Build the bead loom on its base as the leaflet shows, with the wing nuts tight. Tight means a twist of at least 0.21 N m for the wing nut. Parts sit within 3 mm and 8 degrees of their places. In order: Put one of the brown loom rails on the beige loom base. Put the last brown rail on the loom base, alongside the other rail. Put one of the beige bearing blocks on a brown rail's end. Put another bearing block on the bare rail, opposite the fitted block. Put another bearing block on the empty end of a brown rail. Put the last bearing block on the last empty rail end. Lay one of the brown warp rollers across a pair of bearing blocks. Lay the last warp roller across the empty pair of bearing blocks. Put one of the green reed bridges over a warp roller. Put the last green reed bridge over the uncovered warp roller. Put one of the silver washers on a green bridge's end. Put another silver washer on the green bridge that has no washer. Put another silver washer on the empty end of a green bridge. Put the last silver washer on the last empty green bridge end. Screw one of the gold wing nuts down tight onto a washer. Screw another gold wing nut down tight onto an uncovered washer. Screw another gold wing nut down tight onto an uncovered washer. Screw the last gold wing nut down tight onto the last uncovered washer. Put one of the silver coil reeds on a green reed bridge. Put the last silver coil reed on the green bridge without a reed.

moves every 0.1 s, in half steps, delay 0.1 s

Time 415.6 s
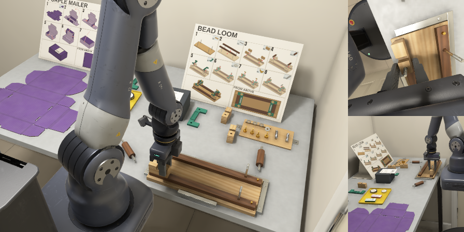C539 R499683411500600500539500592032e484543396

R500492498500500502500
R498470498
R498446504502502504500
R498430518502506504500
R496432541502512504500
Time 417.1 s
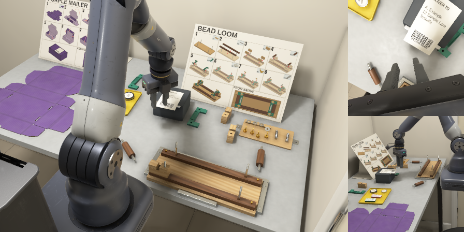C539 R492668474496600508590500544032e475547412

R488502632506552501500
R488502630506550501500
R487500628506548499500
R490500629506548499500
R490502629506546499500
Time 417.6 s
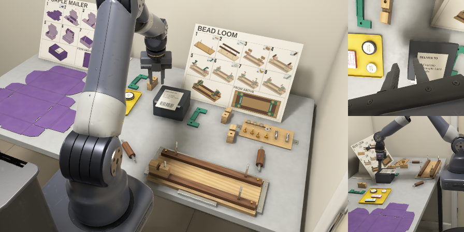C539 R488668510500599513600500499032e474560432

R489508625506542499500
R488518616506536499500
R491532599506530497500
R496548569506524497500
R498554542506518497500
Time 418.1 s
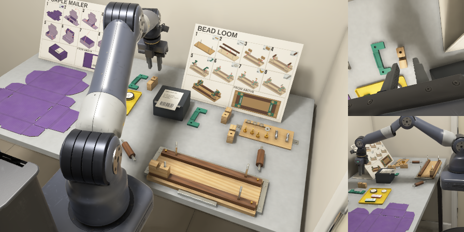C539 R485673541506599516594500465032e471584451

R502546520506510497500
R503532506506504499500
R502516500504502500500
hold
hold
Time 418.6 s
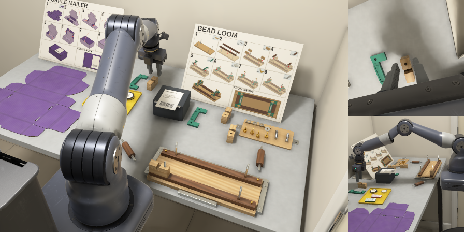C539 R485682545509598519591500458032e471594456

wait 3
R502496496
R501496494
hold
hold
R496514498
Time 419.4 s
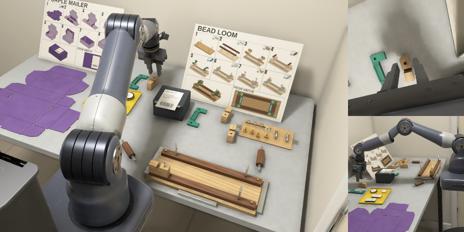C539 R485682545509598519591500458032e471593455

R494528499
R494532499
R498526498
R500522496
R500514496
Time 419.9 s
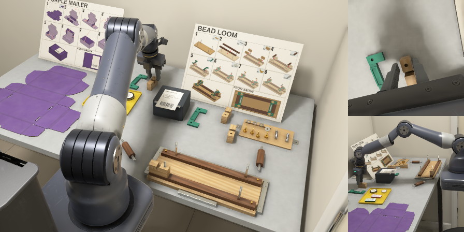C539 R484689545509598519591500458032e470597457

R500506498
R500500498500502500468
R502498498
hold
hold
